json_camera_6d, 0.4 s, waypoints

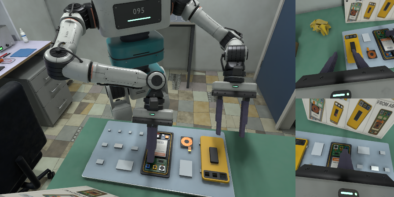R 10 200 627, -5 100 7, -98 -6 19, 0. L 274 113 623, -7 100 2, -98 -7 18, 62. Base. Camera 585, -6 -78 -62
{"right": {"position": [0.010, 0.200, 0.627], "rotation": [-0.193, 0.054, -0.980, -0.980, -0.065, 0.190], "gripper": 0.000}, "left": {"position": [0.274, 0.113, 0.623], "rotation": [-0.183, 0.005, -0.983, -0.981, -0.069, 0.182], "gripper": 0.062}, "base": [0.000, 0.000, 0.000]}

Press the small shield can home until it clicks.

{"right": {"position": [0.007, 0.197, 0.627], "rotation": [-0.180, 0.079, -0.980, -0.982, -0.070, 0.175], "gripper": 0.000}, "left": {"position": [0.274, 0.115, 0.623], "rotation": [-0.183, 0.008, -0.983, -0.981, -0.070, 0.182], "gripper": 0.062}, "base": [0.000, 0.000, 0.000]}
